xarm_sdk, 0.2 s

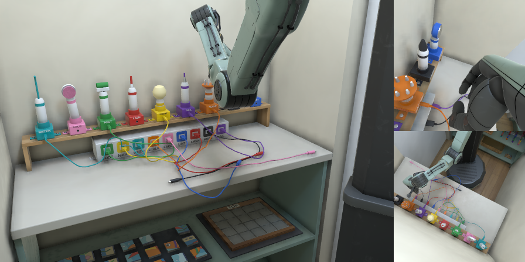R 490 -489 251, 27 -5 -96, -68 -72 -15, 7, tips 22 38 128, 24 76 130, 8 52 90, -14 48 80. Base. Camera -127 633 533, 51 -79 -35, -84 -54 -2
arm.set_servo_cartesian([489.7, -488.7, 250.6, -171.0, -13.2, -45.2])
arm.set_gripper_position(54)
arm.move_thumb(21.9, 37.6, 128.3)
arm.move_index(23.6, 75.6, 130.3)
arm.move_middle(8.1, 52.4, 89.6)
arm.move_ring(-13.6, 48.1, 79.6)
base.move(0.0, 0.0, 0.0)

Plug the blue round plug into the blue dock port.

arm.set_servo_cartesian([471.8, -467.4, 219.2, -171.6, -12.8, -50.2])
arm.set_gripper_position(53)
arm.move_thumb(21.9, 37.7, 128.2)
arm.move_index(23.8, 75.5, 130.0)
arm.move_middle(8.0, 52.5, 89.8)
arm.move_ring(-13.6, 48.8, 79.3)
